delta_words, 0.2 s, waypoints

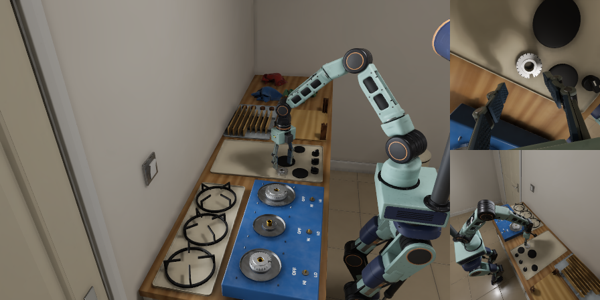R 221 955 1455, 0 100 0, 87 0 49, 70. Base. Camera 1886, -3 51 86, 100 5 0

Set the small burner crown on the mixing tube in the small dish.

R right 6 down 12 away 21 tipaway 0 B500501500
